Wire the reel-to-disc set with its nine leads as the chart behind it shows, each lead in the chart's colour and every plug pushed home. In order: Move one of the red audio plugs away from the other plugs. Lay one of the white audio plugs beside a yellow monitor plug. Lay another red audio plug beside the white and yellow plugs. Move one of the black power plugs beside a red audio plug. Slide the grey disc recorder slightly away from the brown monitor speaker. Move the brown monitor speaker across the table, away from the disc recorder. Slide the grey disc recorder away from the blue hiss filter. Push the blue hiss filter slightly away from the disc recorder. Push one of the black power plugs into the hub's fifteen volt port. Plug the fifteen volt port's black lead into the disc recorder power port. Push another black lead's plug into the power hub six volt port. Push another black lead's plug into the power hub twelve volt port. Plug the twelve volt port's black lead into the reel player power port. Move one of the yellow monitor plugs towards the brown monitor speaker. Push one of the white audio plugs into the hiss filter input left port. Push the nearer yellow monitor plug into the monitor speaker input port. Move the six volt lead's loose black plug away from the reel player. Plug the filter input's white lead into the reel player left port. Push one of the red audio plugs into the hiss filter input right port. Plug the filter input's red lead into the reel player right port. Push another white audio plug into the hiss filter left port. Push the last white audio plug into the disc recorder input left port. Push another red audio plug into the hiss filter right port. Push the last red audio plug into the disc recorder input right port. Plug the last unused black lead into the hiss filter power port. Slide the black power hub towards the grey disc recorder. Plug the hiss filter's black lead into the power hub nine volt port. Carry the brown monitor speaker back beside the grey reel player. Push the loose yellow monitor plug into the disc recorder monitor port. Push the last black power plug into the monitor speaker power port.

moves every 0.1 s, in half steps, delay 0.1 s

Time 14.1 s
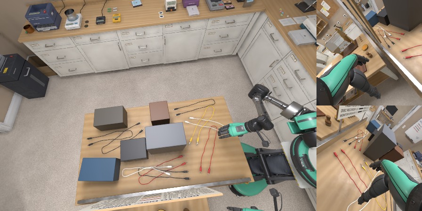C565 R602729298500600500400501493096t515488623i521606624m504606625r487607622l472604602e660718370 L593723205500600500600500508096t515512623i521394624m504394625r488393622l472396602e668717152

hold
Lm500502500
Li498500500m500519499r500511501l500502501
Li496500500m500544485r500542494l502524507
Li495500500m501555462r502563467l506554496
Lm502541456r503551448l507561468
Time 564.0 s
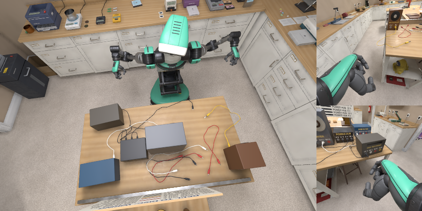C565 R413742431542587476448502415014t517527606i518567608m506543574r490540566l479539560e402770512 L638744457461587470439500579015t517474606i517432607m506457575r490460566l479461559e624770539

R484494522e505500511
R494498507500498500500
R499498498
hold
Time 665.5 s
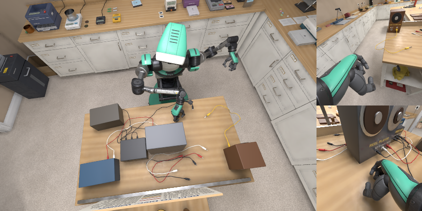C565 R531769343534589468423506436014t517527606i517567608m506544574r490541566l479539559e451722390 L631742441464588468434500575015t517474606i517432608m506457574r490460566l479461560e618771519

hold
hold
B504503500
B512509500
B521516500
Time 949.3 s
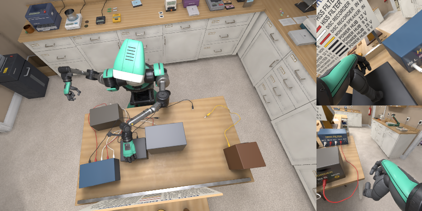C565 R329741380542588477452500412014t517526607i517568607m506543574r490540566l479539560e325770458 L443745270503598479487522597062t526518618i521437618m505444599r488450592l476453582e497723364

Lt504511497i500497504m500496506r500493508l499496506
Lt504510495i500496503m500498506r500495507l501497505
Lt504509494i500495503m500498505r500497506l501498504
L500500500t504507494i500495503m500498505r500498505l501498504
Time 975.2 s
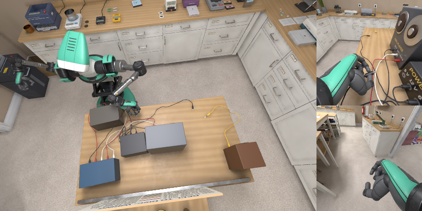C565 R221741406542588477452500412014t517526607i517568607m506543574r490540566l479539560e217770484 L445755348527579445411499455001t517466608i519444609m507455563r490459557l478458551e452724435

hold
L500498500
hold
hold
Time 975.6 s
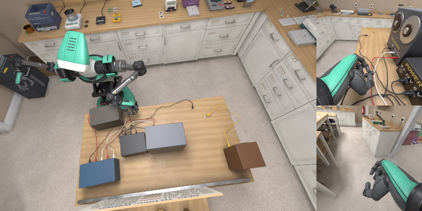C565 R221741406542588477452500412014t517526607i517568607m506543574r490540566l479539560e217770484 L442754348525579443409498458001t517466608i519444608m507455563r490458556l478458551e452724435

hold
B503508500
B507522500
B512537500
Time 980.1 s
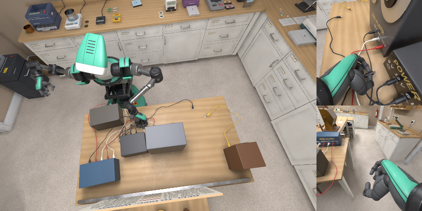C565 R287728383547587484466500406014t517526607i517568607m506543574r490540566l479539560e243752460 L454771327484583446406471482001t517466608i519444608m507455563r490458556l478458551e485726418

R600500450498486496500
R600500450497486497500
R600500450498488496500
R600498450498488496500
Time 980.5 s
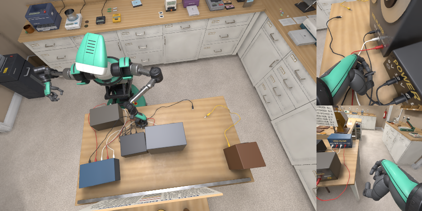C565 R308729373549586488475500403014t517526607i517568607m506543574r490540566l479539560e240743443 L454771327484583446406471482001t517466608i519444608m507455563r490458556l478458551e485726418

R599498448499488498500
R599498448499486498500
R602500449498486496500e539472394
R600500450498488496500e544474402
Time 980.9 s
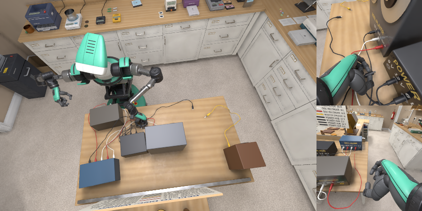C565 R329728362551586493485501401014t517526607i517568607m506543574r490540566l479539560e243736419 L454771327484583446406471482001t517466608i519444608m507455563r490458556l478458551e485726418

R600498450497488497500e553476407
R599498448498488496500e559478411
R599500448499488498500
R599498448499488498500
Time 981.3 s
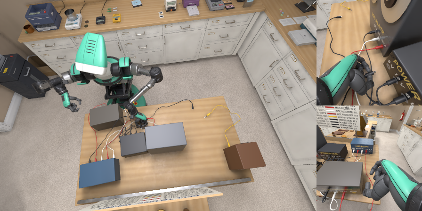C565 R350728352553585498494501400014t517526607i517568607m506543574r490540566l479539560e254731399 L455771327484583446406471482001t517466608i519444608m507455563r490458556l478458551e485726418

R599498448498488496500
R598498449497488497500
R598500449497488497500
R599500448498488496500e580486454
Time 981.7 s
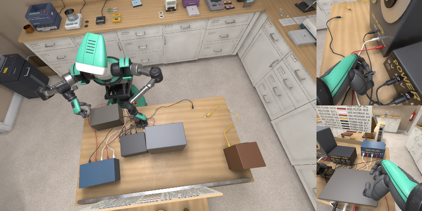C565 R372728342554584503504501400014t517526607i517568607m506543574r490540566l479539560e270728383 L455771327484583446406471482001t517466608i519444608m507455563r490458556l478458551e485726418

R599500448498488496500
R597498447498488496500
R597500447499488498500
R597500447499488498500
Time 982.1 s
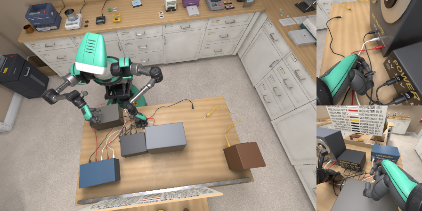C565 R393728332555583508514501401014t517526607i517568607m506543574r490540566l479539560e288726374 L455771327484583446406471482001t517466608i519444608m507455563r490458556l478458551e485726418

R597500447498490496500
R597502447498490496500e597486492
R592512446497488497500e598486499
R586524447497488497500
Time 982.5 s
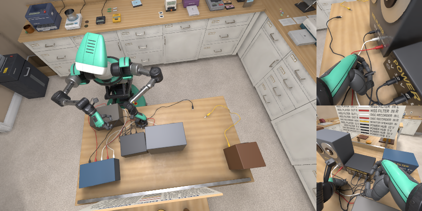C565 R414729322555582514523502403014t517526607i517568607m506543574r490540566l479539560e310725370 L455771327484583446406471482001t517466608i519444608m507455563r490458556l478458551e485726418

R578544448498488496500
R572562449499490498500e593518514
R558568453499492498500e578512518
R543562464497494497500e561512515
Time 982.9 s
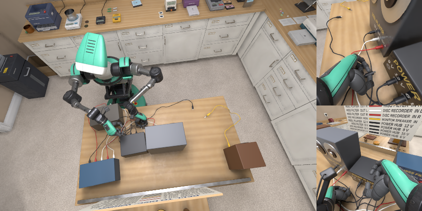C565 R431738312554581520532502405014t517526607i517568607m506543574r490540566l479539560e331727372 L455771327484583446406471482001t517466608i519444608m507455563r490458556l478458551e485726418

R520548476e531512506
R505528487497500499500e508510503
R498514495
hold
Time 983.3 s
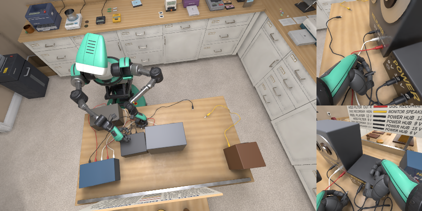C565 R438748307555581521536501407014t517526607i517568607m506543574r490540566l479539560e339729374 L455771327484583446406471482001t517466608i519444608m507455563r490458556l478458551e485726418

L500500500
hold
hold
hold
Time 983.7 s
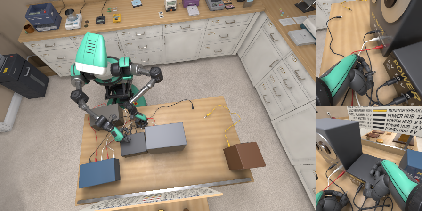C565 R438749307555581521535500406014t517526607i517568607m506543574r490540566l479539560e339730374 L455771327484583446406471482001t517466608i519444608m507455563r490458556l478458551e485726418

R498498501
R498498501
hold
hold
R500500500
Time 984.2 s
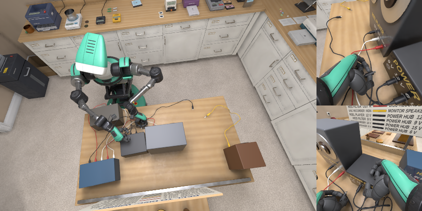C565 R437749307555581521535500406014t517526607i517568607m506543574r490540566l479539560e339730374 L454771327484583446406471482001t517466608i519444608m507455563r490458556l478458551e485726418

R500506500
R500512500
R498514501
R498514501
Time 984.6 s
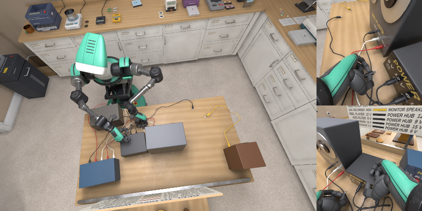C565 R437751307555581521535500406014t517526607i517568607m506543574r490540566l479539560e339730374 L454771327484583446406471482001t517466608i519444608m507455563r490458556l478458551e485726418

R500514500
R500514500
R500516500
R500518500
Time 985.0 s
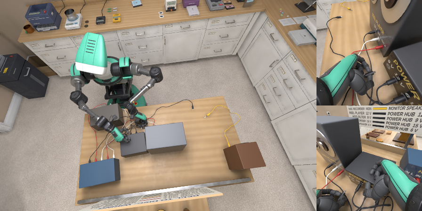C565 R437752307555581520535499406014t517526607i517568607m506543574r490540566l479539560e338731373 L454771327484583446406471482001t517466608i519444608m507455563r490458556l478458551e485726418

hold
R502518499r500501500
R502518499
hold
hold
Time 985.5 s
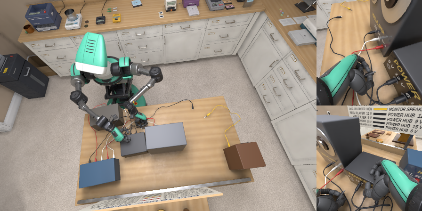C565 R437753307554582519536498407014t517526607i517568607m506543574r490540566l479539560e338732373 L454771328484583446406471482001t517466608i519444608m507455563r490458556l478458551e485726418

R502520499l499500500 L500500496
Rr500500501 L502500490500502500500
L503500488
L504500485500502500500
R501522497 L504498485
